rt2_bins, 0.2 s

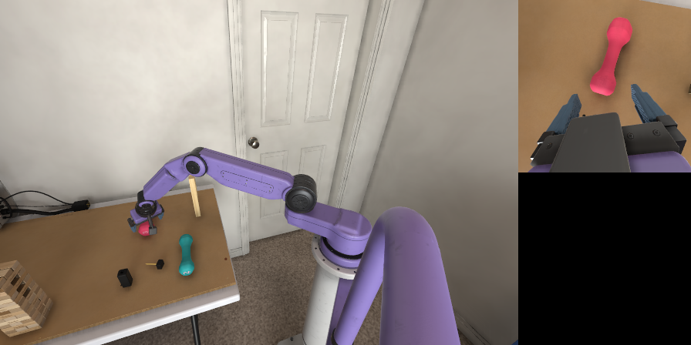R 730 90 87, 52 -17 -84, -31 -95 0, 94. Camera 21 460 701, 40 -77 -50, -89 -46 0

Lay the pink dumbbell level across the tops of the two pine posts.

0 132 128 122 128 128 128 0
